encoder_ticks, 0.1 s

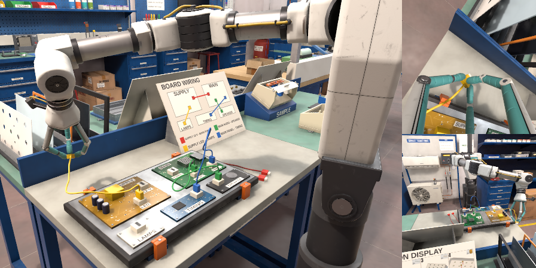R joints 85 1 -99 48 -117 81 -24, 725 -3 983, 35 -33 -88, -29 -93 23, 9, tips 0 -15 198, 0 0 193, -13 10 199. Torso joints 481. Base. Camera 36 580 1377, 39 -84 -37, -90 -43 2
3019,2060,920,2595,722,2973,1778,9,0,-15,198,0,0,193,-13,10,199,481,0,0,2048

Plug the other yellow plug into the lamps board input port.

3020,2083,970,2615,792,3030,1843,7,0,5,191,-9,-5,189,8,-13,187,481,0,0,2048
